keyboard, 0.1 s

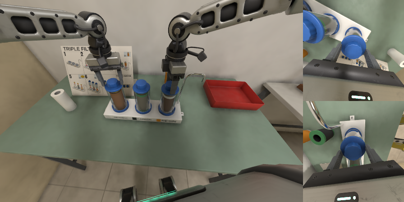R 84 282 345, 0 100 0, 8 0 -100, 70. L -176 280 367, 0 100 0, -99 0 -13, 70. Base. Head -12 48. Camera 489, 0 74 67, 100 0 0

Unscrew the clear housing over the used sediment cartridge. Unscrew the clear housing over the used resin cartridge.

R> q1 L> q1
